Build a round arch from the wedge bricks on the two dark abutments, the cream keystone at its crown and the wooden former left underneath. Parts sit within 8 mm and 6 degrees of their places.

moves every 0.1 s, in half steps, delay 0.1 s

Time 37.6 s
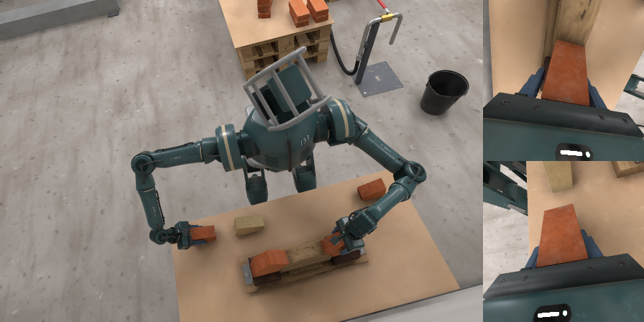C560 R417825341568571518526500403054e377737389 L554793321478598496479500598072e621758371

R500500500500500500490
R500500500500500500490
R500496500500500500490 L500500500500500500511
R501484498 L502492501
R502468494 L504480501
R505438483499500502500 L510460503
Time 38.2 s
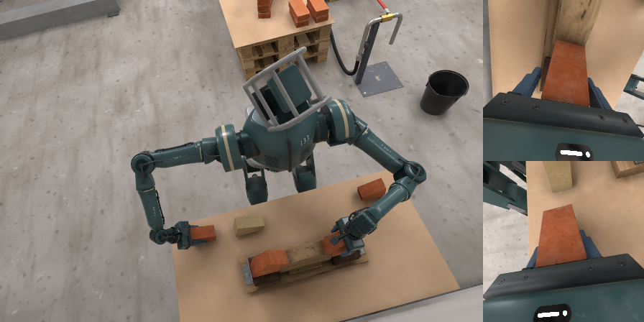C560 R417824341568571518526500403054e377736390 L554792320478598496479499598083e621757371

R508414473499500504500 L515446506
R514404460497500512500 L528436512499500502500
R521404450495500517500 L540434520499500504500
R528408446494502521500e499506502 L552444530498502508500
R533410443494502521500 L560460538499502510500
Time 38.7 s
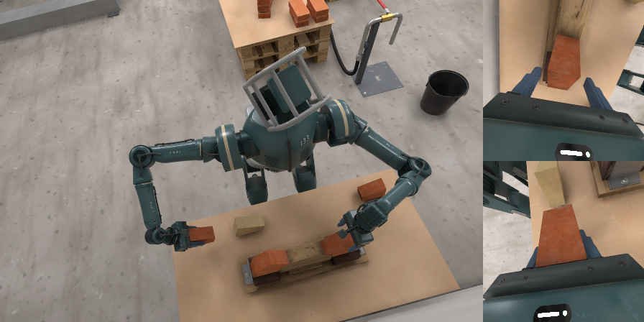C560 R420803332560578516526501403054e377732393 L561777323476597495478500598083e627751375

R541412443494500521500 L565480548499500512500
R545414444493500523500 L566494552498500514500
R551420446491502523500 L562506553497502516500
R555420447491502523500 L559512556496502515500
R562424451493502523500e535546402 L558520558496500515500
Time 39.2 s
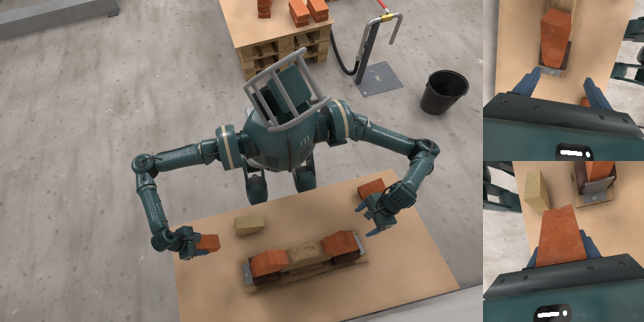C560 R431782318542590511524501403054e379743379 L578774335465593493480499598083e639752398

R567426455493502523500e548534393 L558524560498500514500
R572430458491500523500e558518392 L554526559498500514500
R578434462493500523500e566498394 L551530561497502516500
R582438469493502523500e569474405 L549530560496500515500
R586440475493502523500e571448414 L547532559496500513500
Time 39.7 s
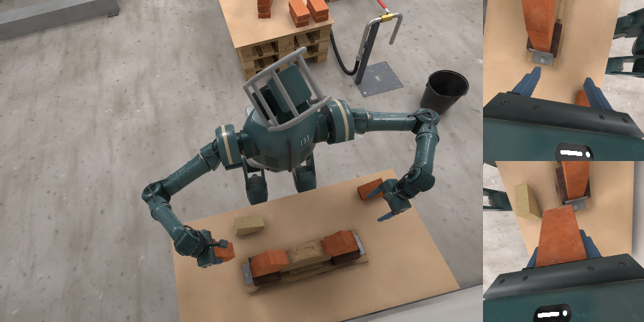C560 R449764307521598506523501403054e394745351 L592781351452588491480499598083e643742429

R591446480494500521500e572436429 L547532561496500513500
R594454483494500521500e575422441 L547536561497502516500
R598460491493500523500e581416450 L545536561497500516500
R601466498491500523500e586414460 L544536563496500515500
R603476505493500519500e589414472 L542536562496502513500
